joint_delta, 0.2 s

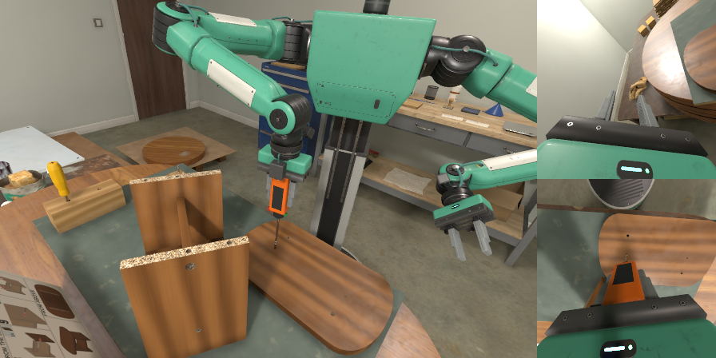R joints 97 28 -111 106 -88 72 -99, 528 -83 382, -1 0 -100, 8 100 0, 42. L joints 35 72 -84 134 -34 -75 -128, 481 343 352, 94 17 -29, -13 -61 -78, 40. Torso joints 811. Base. Camera 1054 76 772, -80 -29 -53, -38 92 6

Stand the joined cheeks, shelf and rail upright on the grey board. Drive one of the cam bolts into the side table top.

R492498495497492493508490 L501500501500502501499500 B500500500
